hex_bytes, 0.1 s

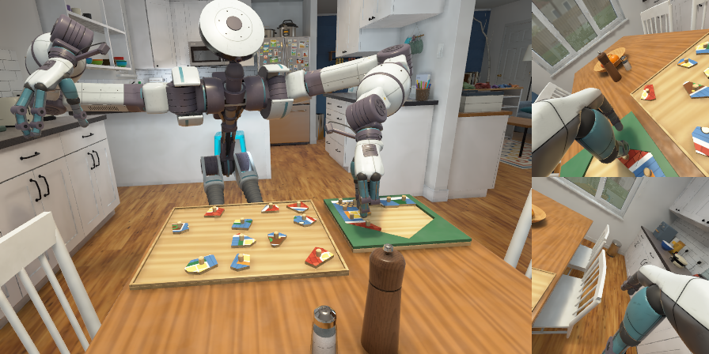R -529 94 782, 0 100 0, -29 0 -96, 119, tips 21 -14 152, 30 130 154, 6 130 155. L 236 323 722, 0 100 1, 7 -1 100, 10, tips 21 -36 153, 23 -80 155, 9 -53 89. Base. Camera 407, -1 31 95, 100 4 0

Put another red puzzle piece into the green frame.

8008008008008008000008008008008008008008008008008B870B7FD7FD7F9972E90800800800800800800800800800800800800
